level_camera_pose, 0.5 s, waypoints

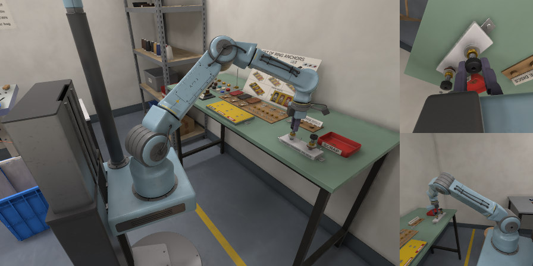R 381 451 768, 0 100 0, 7 0 100, 24. Base. Camera 1386, -2 52 86, 100 3 0
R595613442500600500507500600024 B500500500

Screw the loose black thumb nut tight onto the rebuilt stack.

R596612441500600500494500600036
